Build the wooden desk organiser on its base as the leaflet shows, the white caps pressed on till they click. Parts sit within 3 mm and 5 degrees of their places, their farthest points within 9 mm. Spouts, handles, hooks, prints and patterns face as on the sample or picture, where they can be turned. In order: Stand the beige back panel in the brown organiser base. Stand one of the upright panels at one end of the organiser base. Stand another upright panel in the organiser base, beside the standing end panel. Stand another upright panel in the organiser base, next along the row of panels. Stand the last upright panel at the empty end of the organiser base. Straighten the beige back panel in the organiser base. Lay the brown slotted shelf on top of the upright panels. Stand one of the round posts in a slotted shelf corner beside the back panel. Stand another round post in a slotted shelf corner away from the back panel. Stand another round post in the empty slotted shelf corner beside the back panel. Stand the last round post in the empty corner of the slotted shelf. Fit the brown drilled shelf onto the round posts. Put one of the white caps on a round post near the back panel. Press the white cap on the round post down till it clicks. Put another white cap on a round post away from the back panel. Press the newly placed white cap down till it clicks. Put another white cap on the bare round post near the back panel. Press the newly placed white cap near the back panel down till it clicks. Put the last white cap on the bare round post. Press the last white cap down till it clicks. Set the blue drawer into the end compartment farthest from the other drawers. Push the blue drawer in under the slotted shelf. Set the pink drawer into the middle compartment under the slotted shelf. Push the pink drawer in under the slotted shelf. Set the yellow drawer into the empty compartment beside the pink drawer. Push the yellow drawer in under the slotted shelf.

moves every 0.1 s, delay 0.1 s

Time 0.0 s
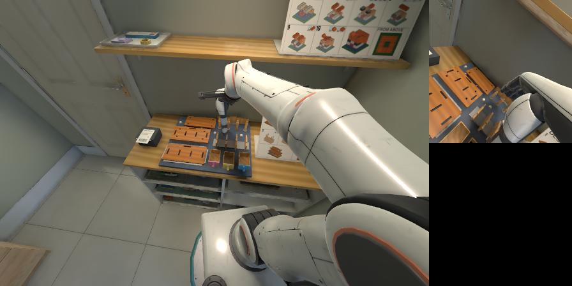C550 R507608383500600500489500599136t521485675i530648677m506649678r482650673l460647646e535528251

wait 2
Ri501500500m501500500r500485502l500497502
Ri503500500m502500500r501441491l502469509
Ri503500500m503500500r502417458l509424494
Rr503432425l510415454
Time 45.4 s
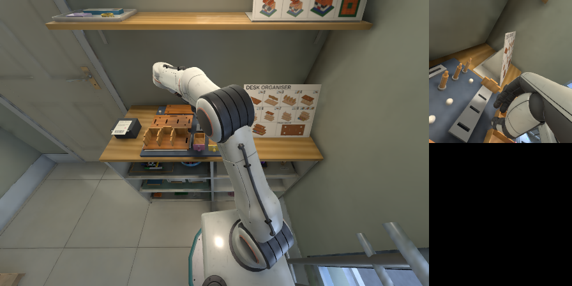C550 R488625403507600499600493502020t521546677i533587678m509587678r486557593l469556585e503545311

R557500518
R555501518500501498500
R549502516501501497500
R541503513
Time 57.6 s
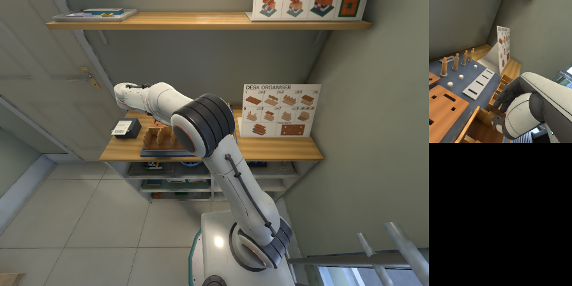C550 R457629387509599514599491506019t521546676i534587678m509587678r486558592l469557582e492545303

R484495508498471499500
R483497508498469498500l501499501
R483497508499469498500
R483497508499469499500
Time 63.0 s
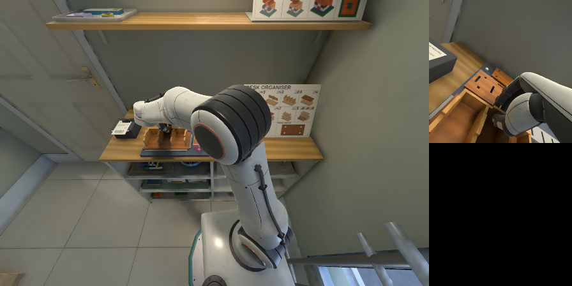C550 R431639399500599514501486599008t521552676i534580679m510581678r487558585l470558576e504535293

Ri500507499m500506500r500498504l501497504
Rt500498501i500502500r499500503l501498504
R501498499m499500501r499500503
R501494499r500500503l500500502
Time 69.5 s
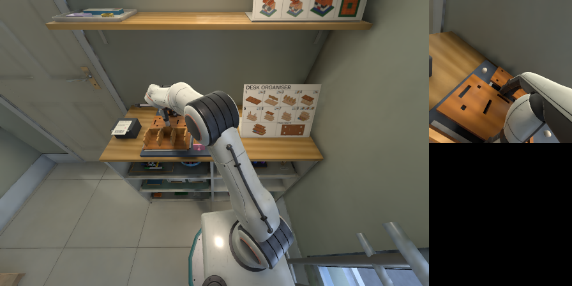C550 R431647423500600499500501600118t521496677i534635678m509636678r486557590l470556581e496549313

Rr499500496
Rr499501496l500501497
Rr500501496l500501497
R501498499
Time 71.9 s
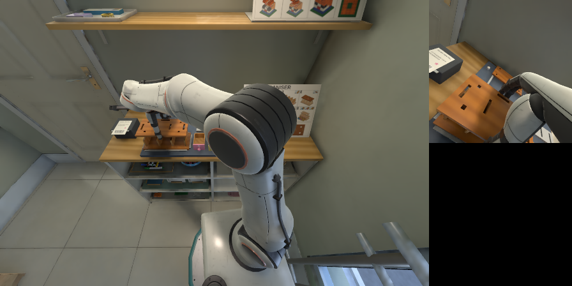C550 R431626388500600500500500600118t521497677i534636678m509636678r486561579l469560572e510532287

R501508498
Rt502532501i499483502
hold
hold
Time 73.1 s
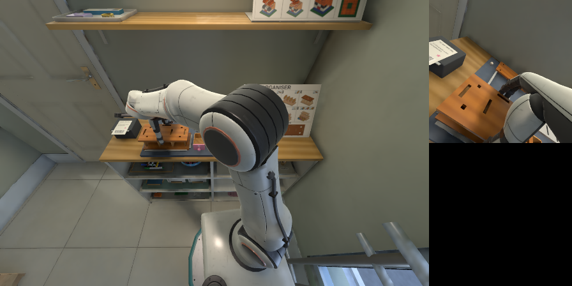C550 R431633387500600499500501600118t522496677i534636678m509636678r486561579l469560572e508533289

R500504499
R500503499
R500502499
hold
hold
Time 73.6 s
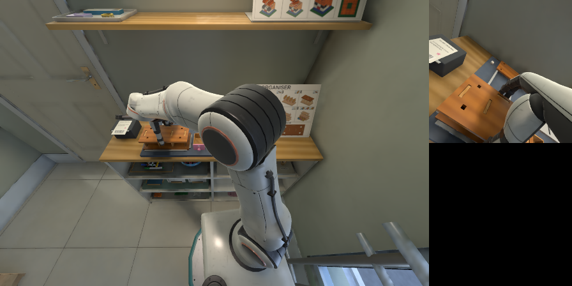C550 R431635387500600499500501600118t522496677i534636678m509636678r486561579l469560572e507533289

R501502499t500516502i500491501m500492500
Rt501500500i500499500m500499500
Rt500499500i500501500m500501500
Rt500499500i500502500m500502500
Rt500499500i500502500m500502500
Rt500498500i500502500m500502500
Rt500495500i500505500m500505500r500498505l501498505
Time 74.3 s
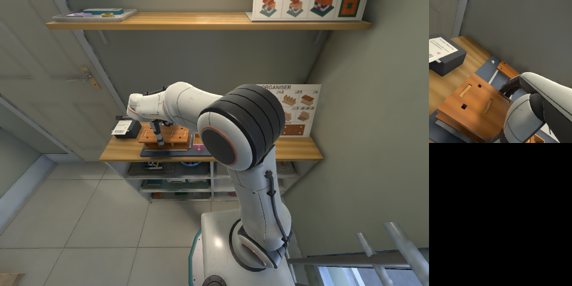C550 R431636387500600499500501600124t522493676i534639678m509639678r486561579l469560572e507533289

Rt500496500i500504500l500498504
Rr500497510l501497508
Rt500501500l500499505
R501494500r500500505l500501504
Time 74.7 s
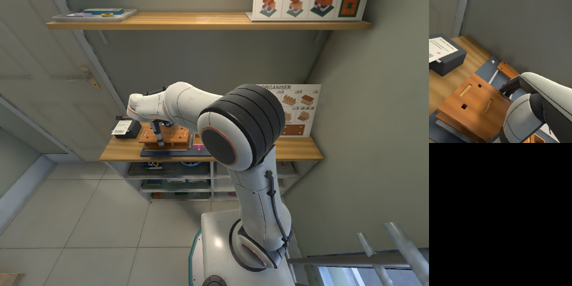C550 R431636387500600499500501600133t521489676i534643678m509643678r486558587l469557579e507533289

R501487500r500500503l501500502
R501481499r500500503l501500502
R501480499
R500485499r500499502l500499502
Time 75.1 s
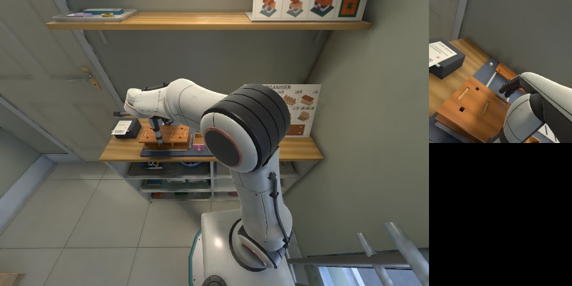C550 R431630387500600499500501600132t522490676i534643678m509643678r486558592l469557582e508533288

R501493499
hold
R501499500l501499501
hold
Rt500499500i499500500m500498500
Rt500498500i496502500m499479498
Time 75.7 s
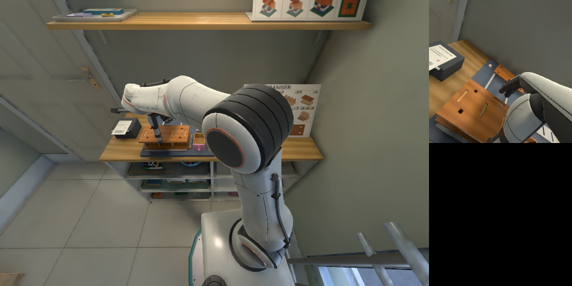C550 R431627387500600499500501600132t522490676i534643678m509643678r486557594l470555584e509532288

Rt500497500i492503500m498446480
Rt500496499i491504499m499429449
Rt500497499i492502499m501447434
hold
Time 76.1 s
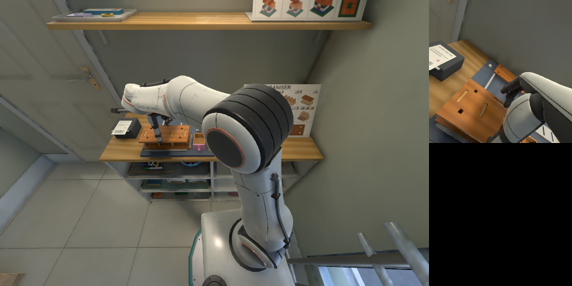C550 R431627387500600499500501600108t522487676i526647677m507585654r486557594l470555584e509532288

Rm501495480
Rt500499500m500499495
hold
hold
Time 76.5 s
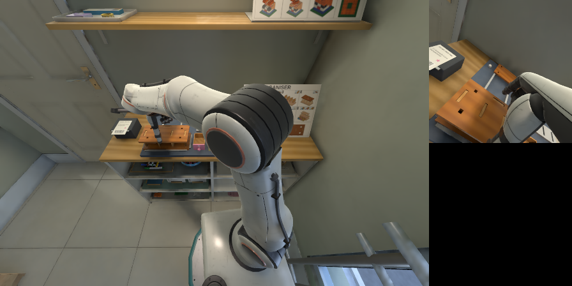C550 R431627387500600499500501600098t521484675i522646677m509562606r486557594l470555584e509532288

hold
hold
R503494502500501500500t500505501i499494501
R507489507500502500500t500511501i499488501
R514489517501506500500t500513501i500489500
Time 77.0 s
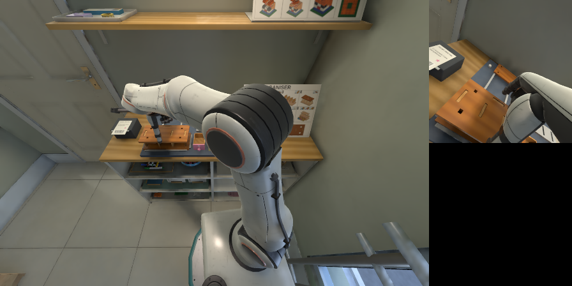C550 R431627388501600499501501600096t521485676i522644678m509562606r486557594l470555584e509532288

R521494526501509500500t500513500i501493499
R524497531500510500500t500512500i500493499
R525499532501510500500t500513500i500488500
R525499531501510500500t500513500i500488500
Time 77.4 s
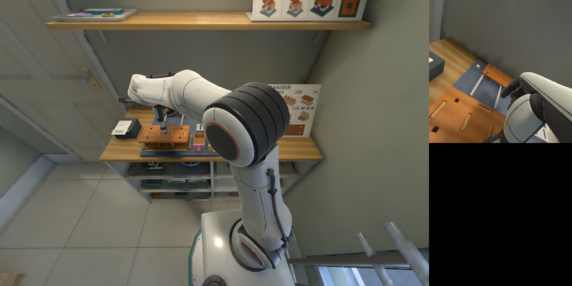C550 R439624398500600499512501599072t522503676i522630678m509562606r486557594l470555584e509533292

R525499531501510500500t500512500i500488500
R525498532502511499500t500510499i500488493
R524499532502511499500t500509494i500488487
R524499531501510500500t500510486i502488480
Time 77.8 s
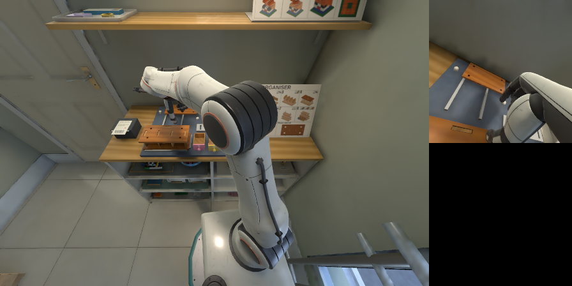C550 R450624412500600500528500596048t522518676i521613676m509562606r486557594l470555584e507536299

R525499532501510500500t501508484i502490485
R525498532502510499500t500502492i502490493
R525499531502511499500t501505491i501490499
R525499531501511499500t502510494i501495500
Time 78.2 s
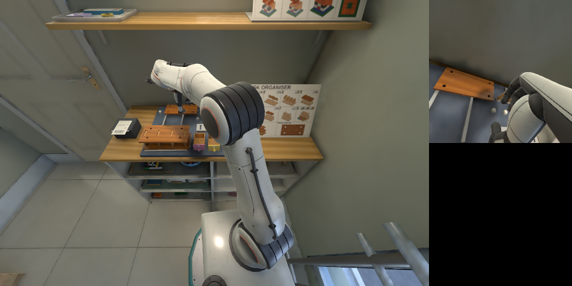C550 R460624426501600501542499591029t522529661i524597656m509562606r486557594l470555584e506541308

R525499531501510499500t502511495i501495500
R524500531502510500500t501508499i500497500
R524501530502510500500
R519505524501508499500
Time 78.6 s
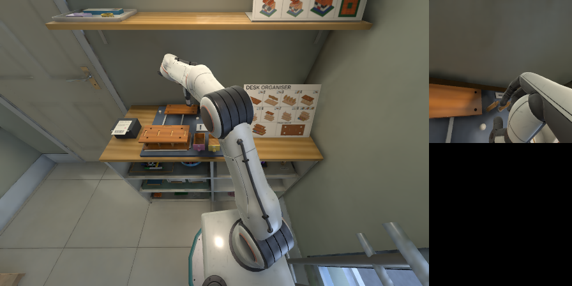C550 R471624440501600502557498582015t524540655i525590657m509562605r486557594l470555584e504549318

R514509517501506499500t500501500
R508512510t500502500
R504512503501501500500
R501507500t500500499i500497499m500500499r500501499
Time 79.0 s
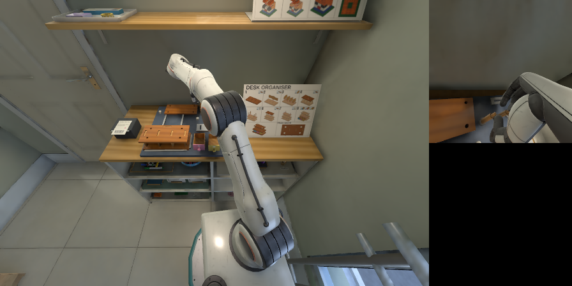C550 R478628449502600502564497577012t524542655i525590657m509562605r486557594l470555584e503556325

Rt500501500i500499500m500500501r500501500
Rt500501500m500500501
hold
R501500499
R501505498
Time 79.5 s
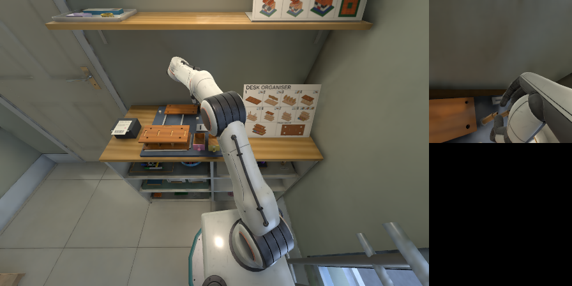C550 R478630449502600503564497576010t524544655i525589657m509561605r486557594l470555584e503556326

R502511498
R502513499
R501511499
R501506499
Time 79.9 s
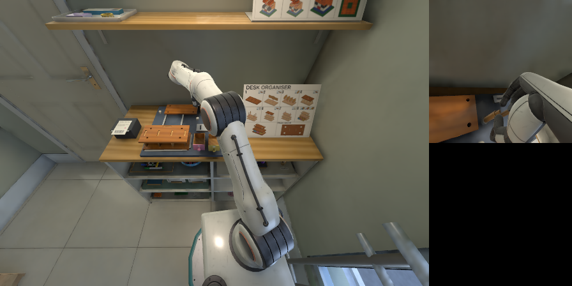C550 R478634449502600502564497577010t524544655i525590657m509561606r486557594l470555584e503557326

hold
hold
R501498499t500502500i500496500
Rt500505500i501494500
hold
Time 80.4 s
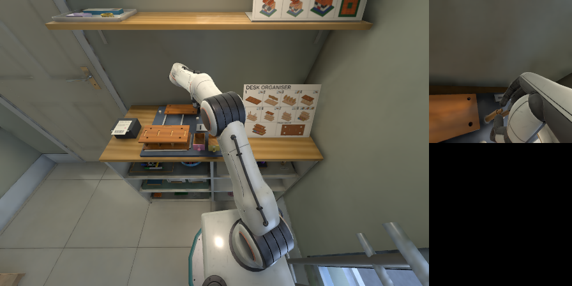C550 R478636449502600503564497577010t524544655i525589657m509561606r486557594l470555584e503557326

Ri501494499
Rt500502500i500494500
Rt500503500i500494500
Rt500503500i500495500
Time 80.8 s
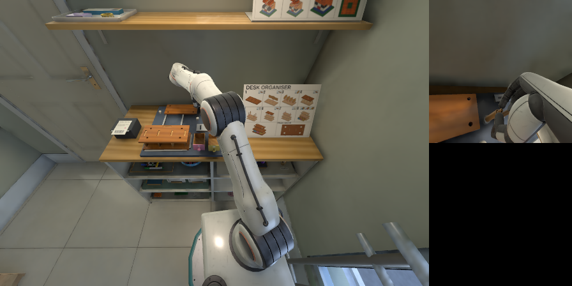C550 R478636449502600503564497577001t524549655i526581657m509561606r486557594l470555584e503557326

Rt500504499i501494499
Rt500500499i500498499
Rt501506497i501493496m500501498r500500498l500501498
Rt502513493i503488492m500499495r500500496l501500496
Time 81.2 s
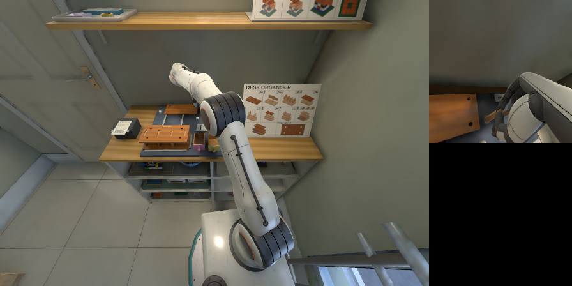C550 R478636449502600503564497577000t524551655i526578658m509561606r486557594l470555584e503557326

Rt503517491i504484490m500500495r500500496l501501496
R501497499i503485491m500500495r500500496l501501496
R501490499t502517492i503484491m500500495r499500496l501501496
R499481498m500500496r499500496
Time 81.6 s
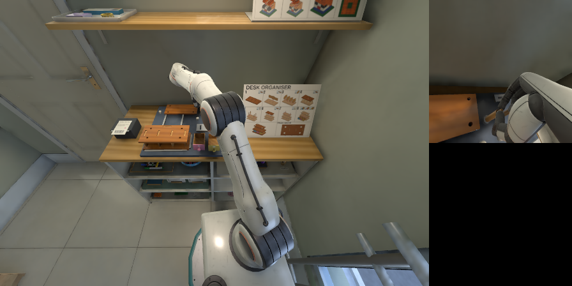C550 R478636449502600503564497577000t524553653i526576656m509562600r486557589l470556580e503557326

R491473491m500500496r500501496l500501497
R482469484m500500496r500501496l500501497
R472473476t504516492m500500496r500501496l500501497
R466481470m500501496r500501497l500501497
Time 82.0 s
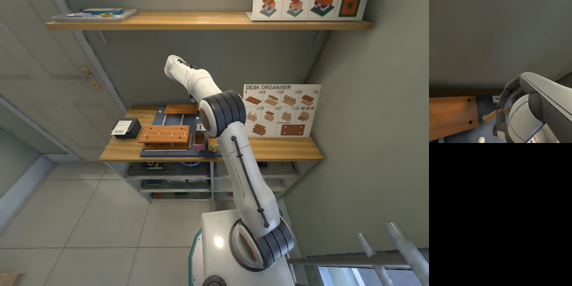C550 R473626445502600503564497576000t523553654i530576656m509562594r486558584l470558576e502554323

R462488467
R461491467m500502498r499502498l500501499
R461493467
R462493467
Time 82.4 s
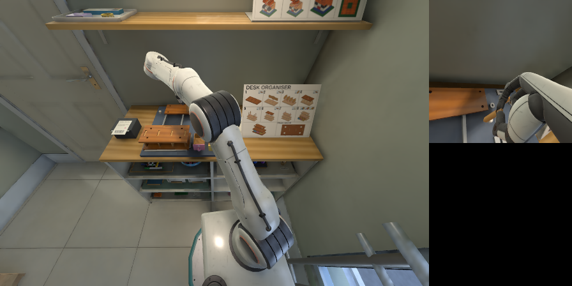C550 R457619432502600503564496576000t523553654i530576656m509563590r486559581l469559573e497551316

R461493467t505516492r500502499
R460494467
R461494467
R461494466
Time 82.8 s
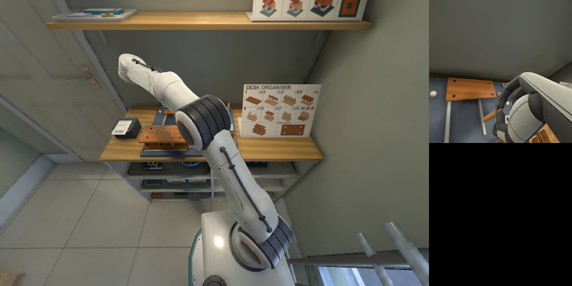C550 R439617419502600503564496576000t524553654i530576656m509564590r486561580l469559573e491551311

R462493467
R462494467
R464495469
R467497472
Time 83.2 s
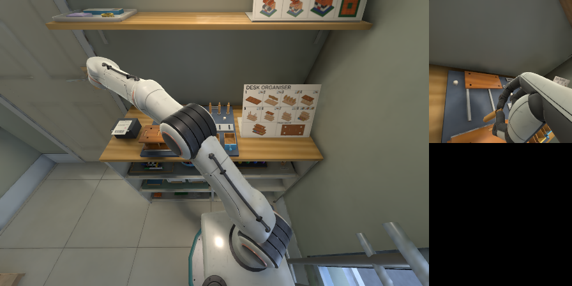C550 R422614404502600503564496576000t524553654i530576656m509564590r486561580l469559573e483554307

R477502480t506517492i500484490m500500499
R489506489
R498505496
Ri503485492
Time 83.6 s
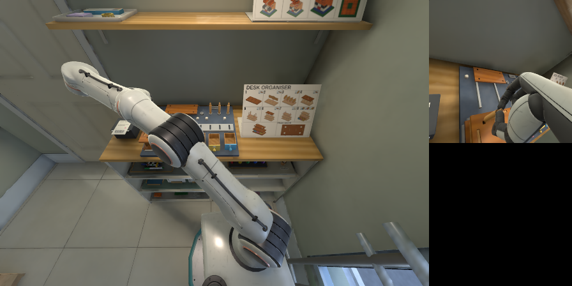C550 R411615396502600503564496576000t525553654i526576656m509564589r486561580l469559573e477558305

hold
hold
R503501498
R504503497
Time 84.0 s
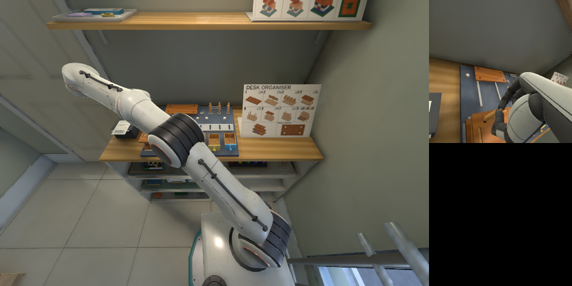C550 R411615395502600502564497577000t526553654i526576657m509564589r486561580l469559573e477558305

R504504498
R503505499
R501507499
R499507500
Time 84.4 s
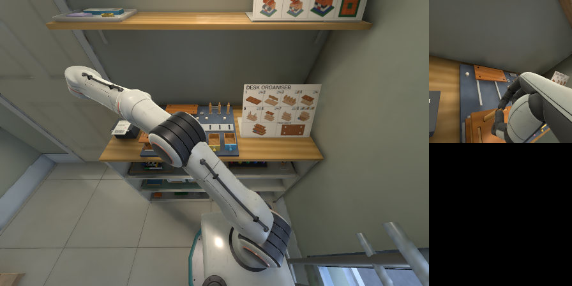C550 R412618395502600502564497577000t526553654i526576657m509564589r486561580l469559573e478557304

R499510499
R501514499
R502515498
R502516498
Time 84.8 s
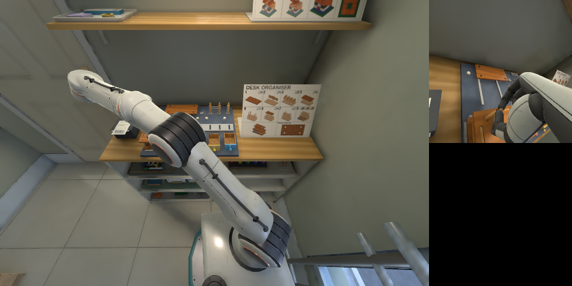C550 R411621395502600503564497577000t528552654i526576656m509564589r486561580l469559573e477557305

Rt499517492i503484491
R502514498
hold
hold
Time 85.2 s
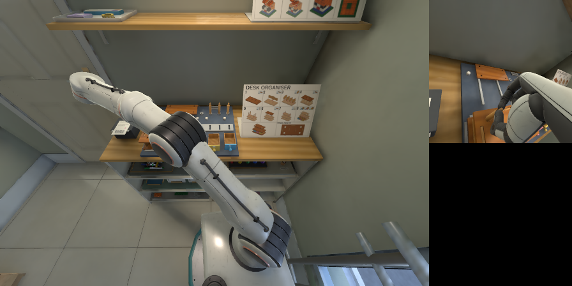C550 R411621396501600504564497576000t528552653i528576655m509564589r486561580l469559573e478557305

R501510499
R501506499
R501502500
R501499500t499513495i501488494
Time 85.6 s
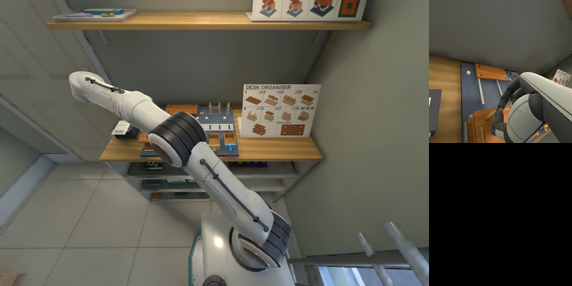C550 R411621395501600503564497576000t527552654i528576655m509564589r486561580l469559573e478557305

R501498500t500504498i500496498
R501499500t501499500i500500499
Rt501498499i500501499
Rt501498499i501502499
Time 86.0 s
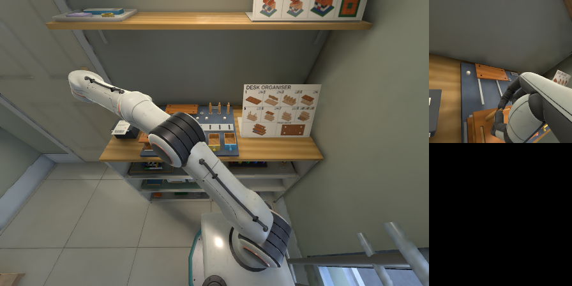C550 R411621395502600502564497577000t527551654i527577655m509564589r486561580l469559573e477558305

Rt501498499i501502500
Rt500495500i500507500m500499503r500499502l500499502
Rt498493501i498509501m500499508r500500505l500500504
Rt497496501m500497510r500499506l500498504
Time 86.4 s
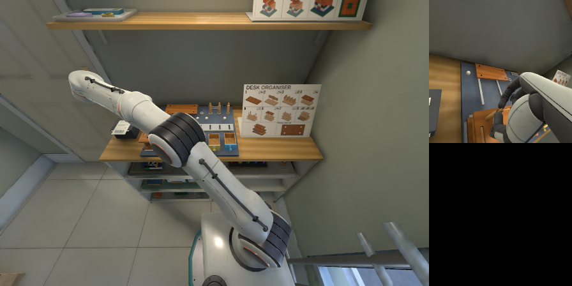C550 R411621395502600502564497577005t527547653i528583655m509563590r486561581l469559574e477558305

Rt498500501i498504501m500499510r500499504l502496505
R501497499t499500501i499502501m500500508r500496506l501497505
R501490499r500497507l501500503
R502482500i499501500m500500503r500498505l501500503
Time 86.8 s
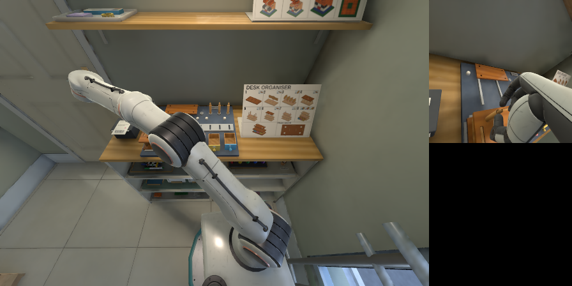C550 R411620395502600502564497577010t525544655i525589657m509561603r486558589l469555580e477558305

R507474503m500500502r500500503l501500503
R514470507r500500502
R528477517l500500502
R541488526
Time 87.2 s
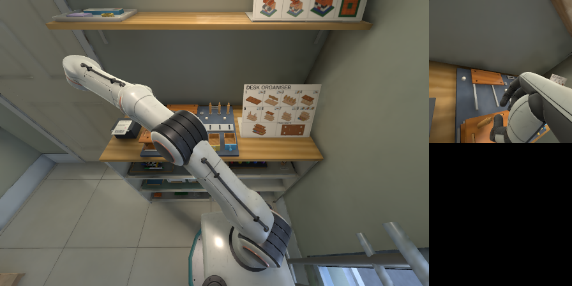C550 R415609398502600503564497577011t525543655i525590656m509561605r486557593l470555583e479557305

R548498531l500500501
R550503532
R551507532
R551508532
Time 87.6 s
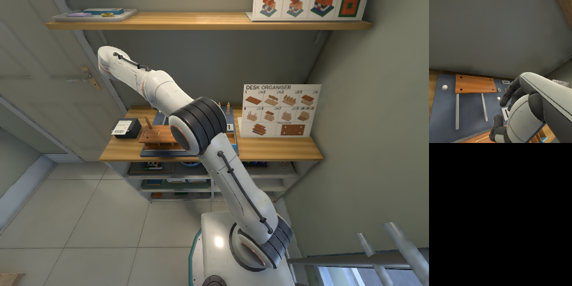C550 R436609412502600502564497577011t525544655i525590656m509561605r486557594l470555584e489550308

R550508532
R549508531
R550508532
R551508533
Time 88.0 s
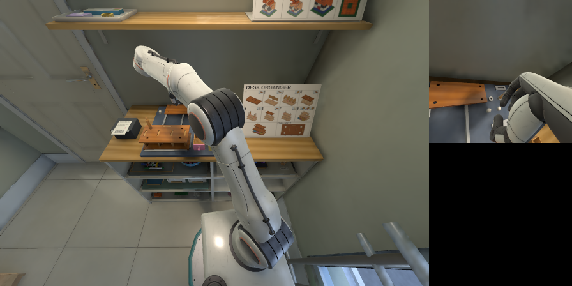C550 R458613426502600502564498577011t525544655i525590656m509561605r486557594l470555584e498547311

R551508533
R549509531
R547512529
R542515527
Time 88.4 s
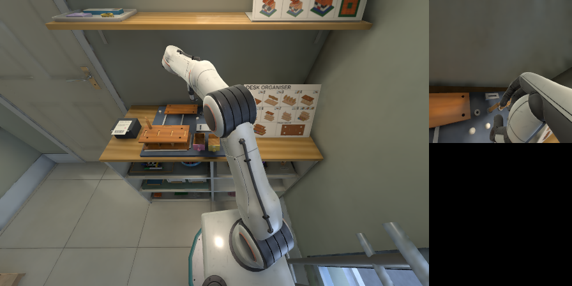C550 R479618440502600502564498577011t525544655i525590656m509561605r486557594l470555584e506547317

R533518521
R523521514
R512520507
R505517503
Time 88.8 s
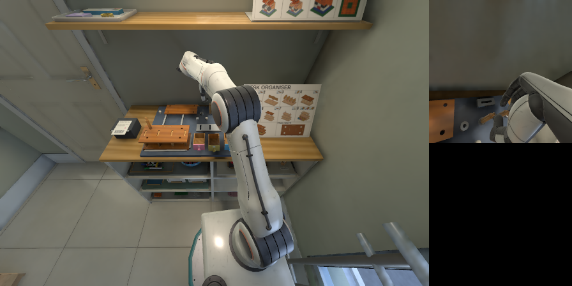C550 R492626448502600502564498577011t525544655i525590656m509561605r486557594l470555584e510550322

R501510500
hold
hold
hold
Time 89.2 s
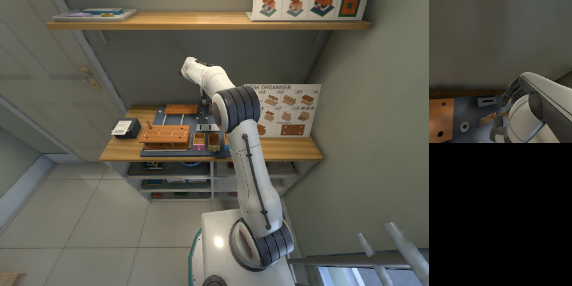C550 R493630449502600502564497577011t525544655i525590656m509561605r486557594l470555584e510551323

R501506499
R501511499
R500513499
R500511499
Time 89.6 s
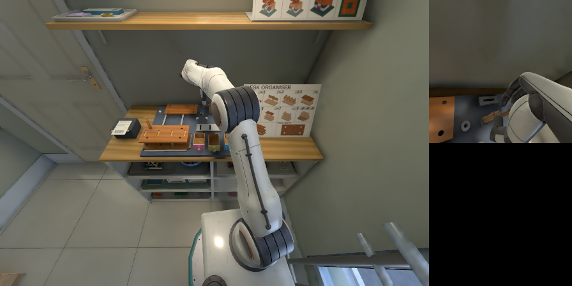C550 R493633449502600502564497577011t525544655i525590656m509561605r486557594l470555584e510551323

hold
R501501499
hold
Rt499503500i500497500
Rt500505499i501495500
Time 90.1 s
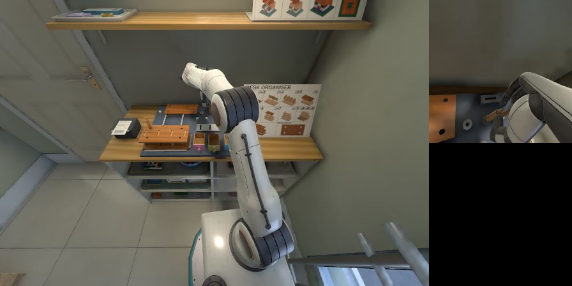C550 R493636449502600503564497577011t525544655i525590656m509561605r486557594l470555584e510551324

Rt500505500
Ri501495500
Rt500502500i500495500
Rt500502500i500495500
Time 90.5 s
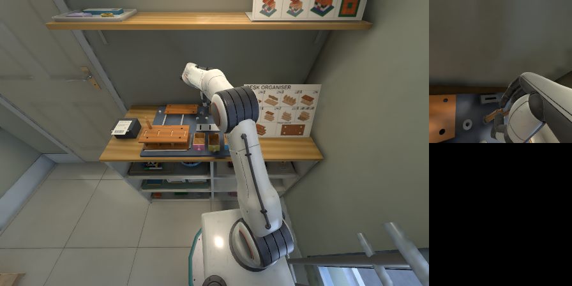C550 R493636449502600503564497577003t525549655i526585657m509561605r486557594l470555584e510551324

Rt499503500i500495500
Rt500504500i501495500
Rt500504500i501495500
Rt501502498i501497498
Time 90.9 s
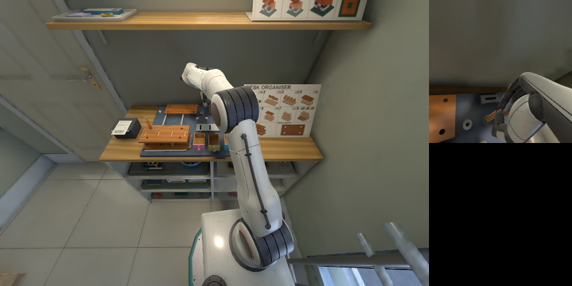C550 R493636449502600503564497577000t524551655i526579657m509561605r486557594l470555584e510551324

Rt501509495i501491494m500500496r500501497l501501497
Rt502515491i503486490m500499495r500500496l501501496
R501498499t502516492i503485491r500500496
R501490499t503516492i503484491m500500495r500500496l501501496
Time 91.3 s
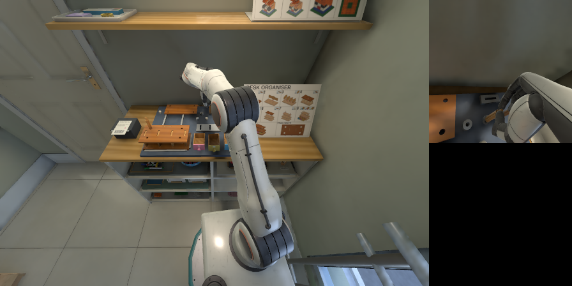C550 R493636449502600503564497577000t524553654i527577656m509561602r486557591l470556582e510551324

R499481498m500500495r500500496
R491472491m500500496r500500496l500501497
R482469482m500500496r499501496l500501497
R472473474m500500496r499501496l500501497
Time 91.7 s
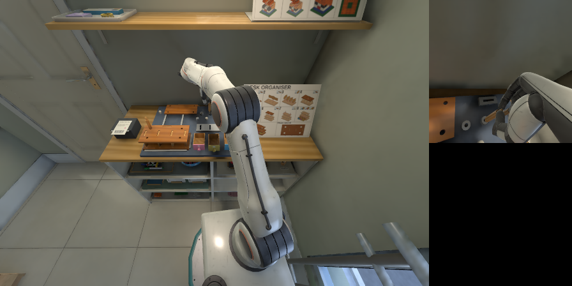C550 R491629447502600503564497577000t524553654i526577656m509561596r486557586l470557578e510550321

R466481469m500500496r500501496l500501497
R463488466m500501497r500501497l500501497
R462491465
R462493465m500502498r499502498
